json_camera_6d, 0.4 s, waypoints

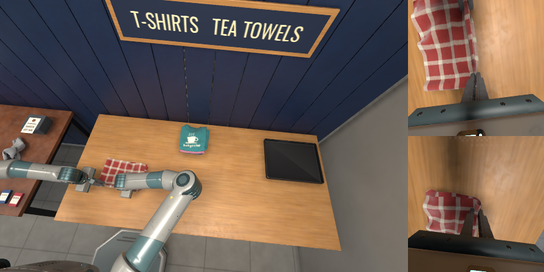R -417 314 1123, -13 37 92, -12 91 -39, 13. L -614 288 1128, 12 40 91, -11 91 -39, 5. Base. Camera 1970, 4 -47 -88
{"right": {"position": [-0.417, 0.314, 1.123], "rotation": [0.984, 0.161, 0.076, -0.119, 0.913, -0.390], "gripper": 0.013}, "left": {"position": [-0.614, 0.288, 1.128], "rotation": [0.987, 0.057, -0.151, -0.113, 0.914, -0.389], "gripper": 0.005}, "base": [0.000, 0.000, 0.000]}

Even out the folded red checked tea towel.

{"right": {"position": [-0.415, 0.311, 1.120], "rotation": [0.984, 0.164, 0.072, -0.123, 0.911, -0.395], "gripper": 0.006}, "left": {"position": [-0.615, 0.285, 1.123], "rotation": [0.987, 0.059, -0.147, -0.113, 0.911, -0.396], "gripper": 0.000}, "base": [0.000, 0.000, 0.000]}
